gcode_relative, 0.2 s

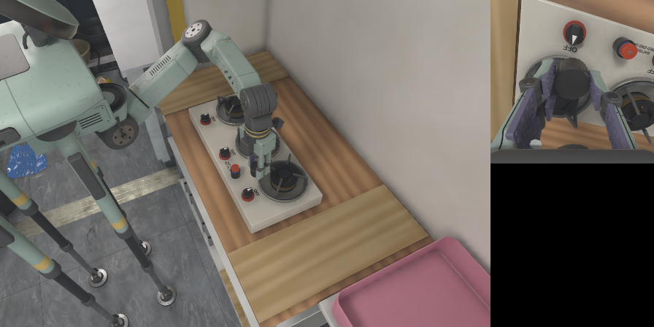R 503 -343 994, 1 -1 -100, -10 100 -1, 36. Base. Camera 145 -810 1763, 34 51 -79, 82 -57 -1

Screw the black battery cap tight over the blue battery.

G91 G1 X-9.9 Y46.8 Z-17.6 A-0.1 B-0.3 C16.3 S0.0
